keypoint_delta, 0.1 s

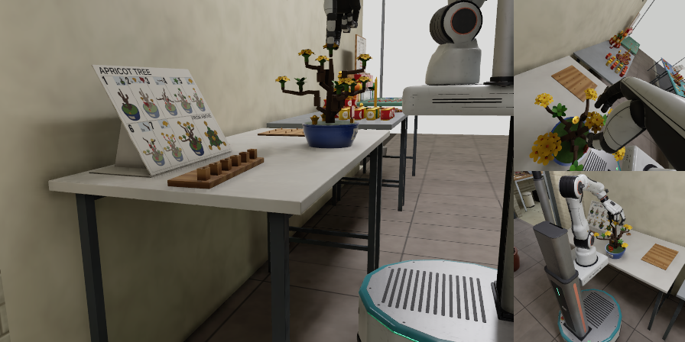R 249 -137 1495, -9 100 1, 24 1 97, 65, tips 21 23 177, 34 110 178, 9 110 178, -14 57 94, -30 55 84. Base. Camera 945, 0 19 98, 100 2 0

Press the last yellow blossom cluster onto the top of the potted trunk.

R500476500494501474507501527t500484500i500515500m500516500r500500500l501500499
